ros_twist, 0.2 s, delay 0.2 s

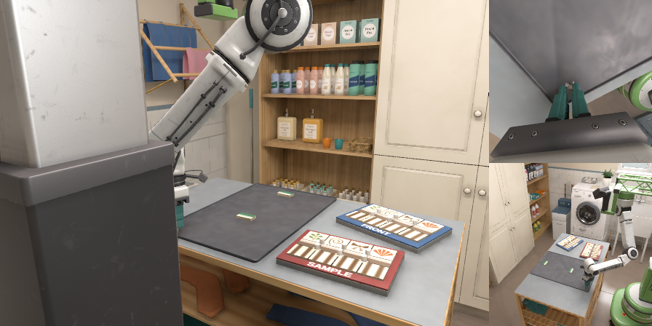R 464 412 31, 0 0 -100, -39 -92 0, 12. Base. Camera -271 -338 472, 80 55 -24, 56 -83 -2

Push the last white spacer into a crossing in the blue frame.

twist: {linear: {x: -0.003, y: -0.001, z: 0.073}, angular: {x: 0.00, y: 0.00, z: 0.00}}
gripper: {position: 0.007}
cmd_vel: {linear: {x: 0.000, y: 0.000}, angular: {z: 0.00}}
